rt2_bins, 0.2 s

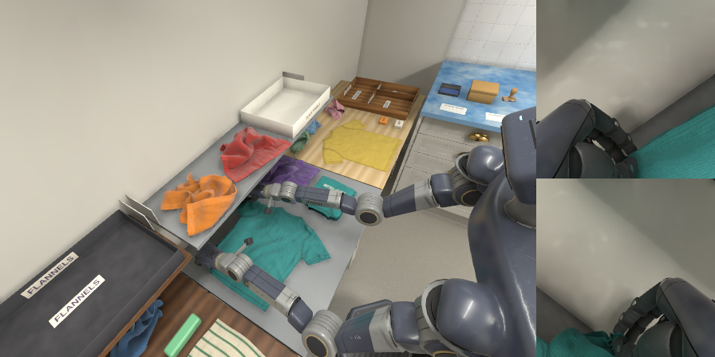R 809 -44 88, 53 7 -85, 84 12 53, 0, tips 16 42 122, 21 57 126, 4 56 124, -12 51 122, -27 53 109. L 775 244 61, 43 0 -90, -90 0 -43, 0, tips 15 -44 122, 21 -58 126, 3 -56 125, -12 -52 122, -28 -53 109. Base. Camera 250 497 978, 43 -56 -71, -84 -54 -8

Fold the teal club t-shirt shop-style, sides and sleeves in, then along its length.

0 119 129 135 128 128 128 254 128 128 128 128 128 128 128 128 128 128 128 128 128 128 128 125 129 130 128 128 130 255 128 128 128 128 128 128 128 128 128 128 128 128 128 128 128 128 128 128
